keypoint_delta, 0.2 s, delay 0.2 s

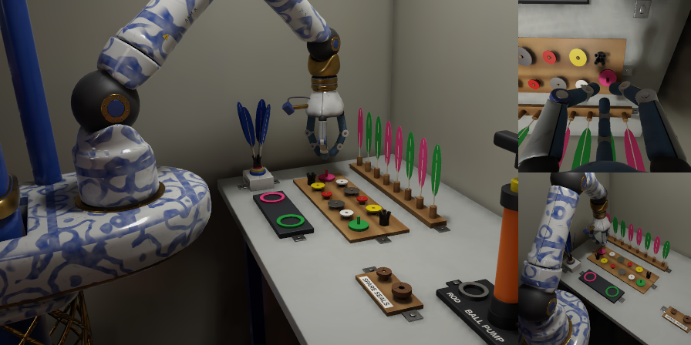R 136 392 1183, 0 100 -2, 25 2 97, 18, tips 0 -17 147, 15 8 147, -15 8 147. Base. Camera 475, -2 35 94, 100 6 0

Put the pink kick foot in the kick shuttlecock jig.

R500501500498500501500499509t500500500i500500500m500500500 B500500500
